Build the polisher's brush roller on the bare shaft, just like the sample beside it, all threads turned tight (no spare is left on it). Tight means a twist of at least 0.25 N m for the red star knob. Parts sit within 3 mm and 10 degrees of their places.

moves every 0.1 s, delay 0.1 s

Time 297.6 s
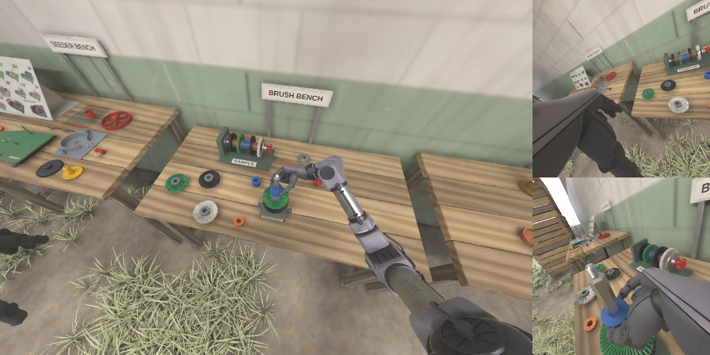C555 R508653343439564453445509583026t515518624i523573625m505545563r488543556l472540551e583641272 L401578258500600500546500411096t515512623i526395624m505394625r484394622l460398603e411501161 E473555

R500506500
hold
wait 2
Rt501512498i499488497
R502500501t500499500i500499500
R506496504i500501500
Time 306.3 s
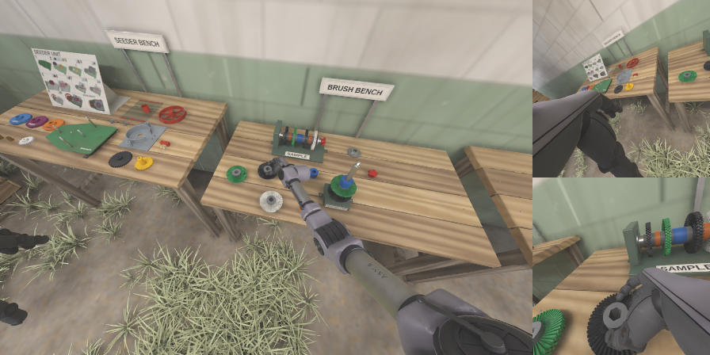C555 R501685395426567511523509597032t516514624i523579626m505543575r489540566l473538560e546632287 L401578258500600500546500411096t515512623i526395624m505394625r484394622l460398603e411501161 E473555

hold
Rt499500500
Rt499504500i499497500
R500501499t499508500i499493500
R500502499t499511500i499490500
Rt500505499i500496499m500500499l500500499
Rt500512498i499489497m500500497r500500497l500500497
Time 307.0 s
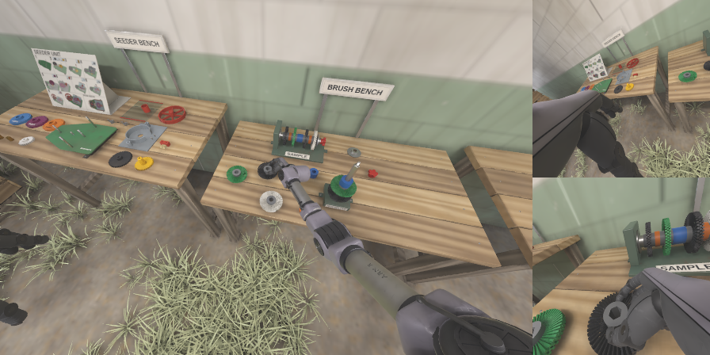C555 R501685395426567511523509597025t516518625i523574626m505543575r489540566l473538560e546632287 L401578258500600500546500411096t515512623i526395624m505394625r484394622l460398603e411501161 E473555

Rt500520495i498481494
Rt500522495i498479494m500500497r500500497l500500497
Rt500523494i498478494m500500497r500500497l500500498
R501495499m500500497l500500498
R502483499m500500497r500500497l500500498
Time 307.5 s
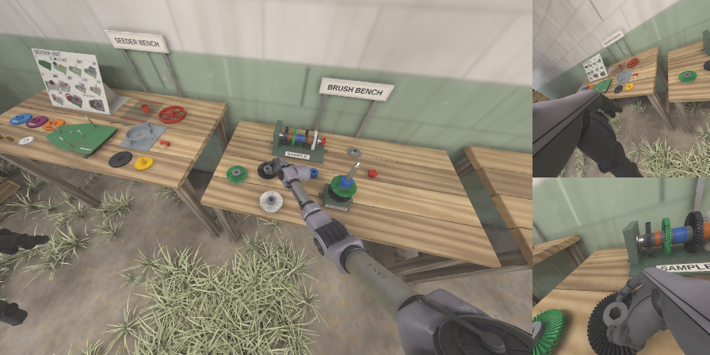C555 R501685395426567511523509597023t515520624i523572625m505543570r489540562l473538556e546633287 L401578258500600500546500411096t515512623i526395624m505394625r484394622l460398603e411501161 E473555

R508469499501502500500t504522495m500500497r500500497l500500498
R519461499501505500500t506514498i499485497m500500497l500501498
R531461497500508500500t506517497i499482496m500500497r500501497l500501498
R538464496500510500500t505520496i499480495m500500497l500501498
R540467496500511500500t503523494i498478493m500501498
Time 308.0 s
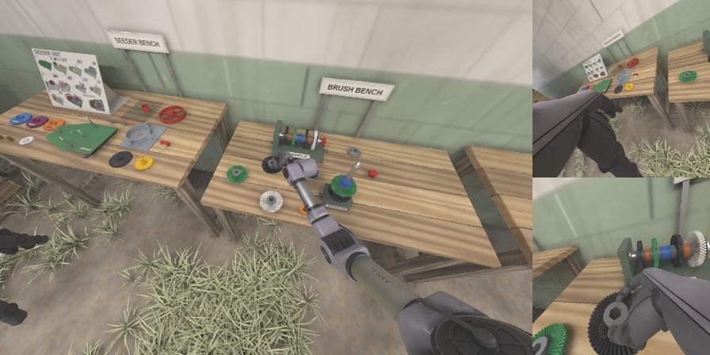C555 R510669394428567518532509594023t515520624i523572626m505543565r488541557l473539553e556639281 L401578258500600500546500411096t515512623i526395624m505394625r484394622l460398603e411501161 E473555

R540468496500511501500m500501498r500501499l500501499
R541469496500511501500m500501499r500502499l500501499
R541469496500511500500t505522495l500501499
R541468496500511500500
R540468496500511500500
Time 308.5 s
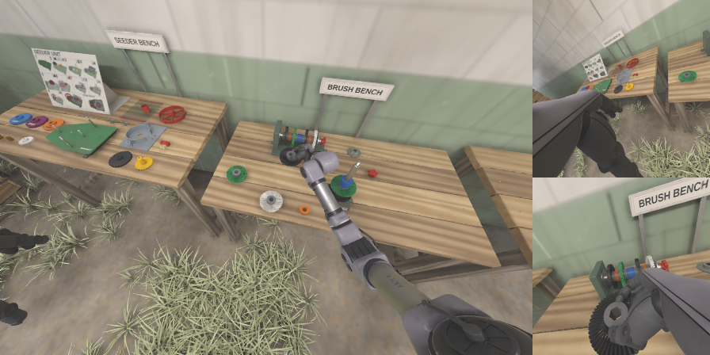C555 R532652392433567533551509586023t514520624i523572625m505545563r488543556l472540551e572640278 L401578258500600500546500411096t515512623i526395624m505394625r484394622l460398603e411501161 E473555

R540469496500511500500
R540468496500511500500
R541468496500512500500
R541469496500512500500
R541468496500511500500
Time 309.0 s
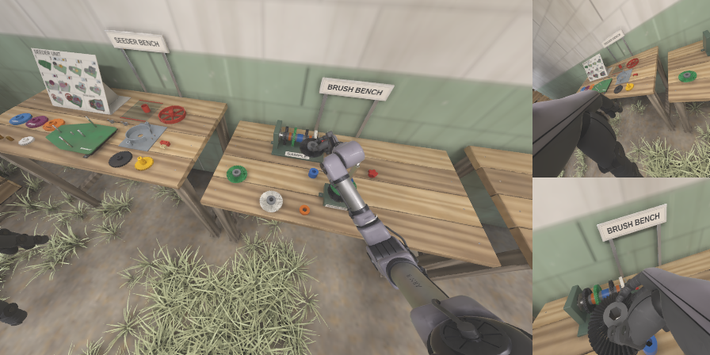C555 R554635390441567546568509573023t515520624i523572625m505545563r488543556l472540551e591634278 L401578258500600500546500411096t515512623i526395624m505394625r484394622l460398603e411501161 E473555

R541467495500511500500
R540469496500511500500t505523494i498479494
R538470496500511500500
R533474497500509500500
R527479497500507500500
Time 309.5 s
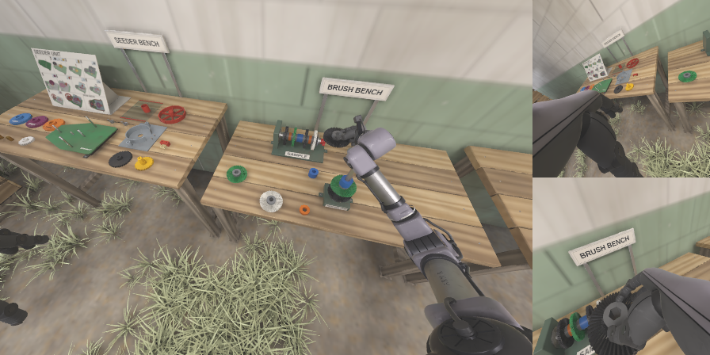C555 R575618388452566557581509558023t515520624i523572625m505545563r488543556l472540551e612619278 L401578258500600500546500411096t515512623i526395624m505394625r484394622l460398603e411501161 E473555

R518485498499505500500
R508493499
hold
hold
hold
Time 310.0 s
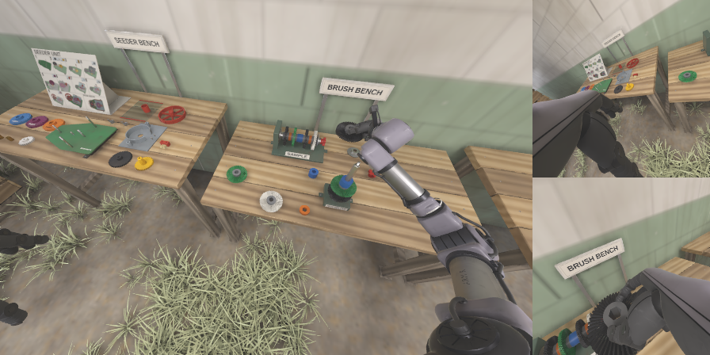C555 R582613388455567559584509553023t515520624i523572625m505545563r488543556l472540551e617613278 L401578258500600500546500411096t515512623i526395624m505394625r484394622l460398603e411501161 E473555

B499503496
B498513485
B498528470
B497543455
B496553444
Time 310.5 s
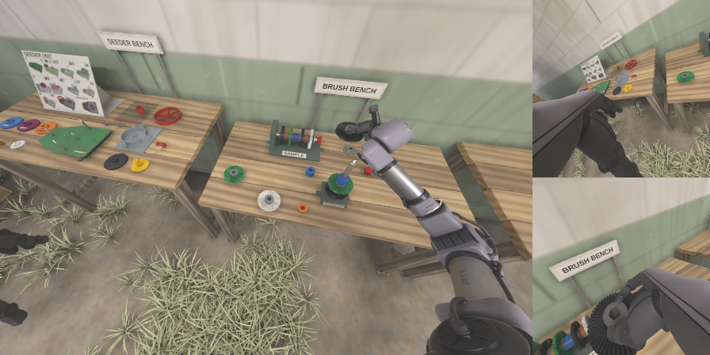C555 R582613388455567559584509554023t515520624i523572625m505545563r488543556l472540551e616613275 L401579258500600500546500411096t515512623i526395624m505394625r484394622l460398603e408501161 E473555

B496559437
B496562434
B496560436
B497554442
B497543453
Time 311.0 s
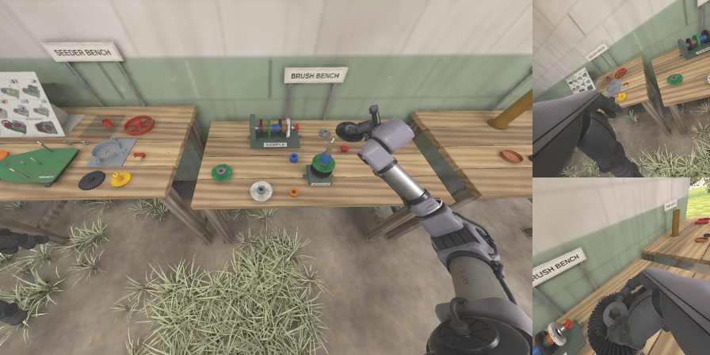C555 R582614388455567559584509554023t515520624i523572625m505545563r488543556l472540551e617612275 L401578258500600500546500411096t515512623i526395624m505394625r484394622l460398603e408501162 E473555

B498529468
B499514484
hold
hold
hold
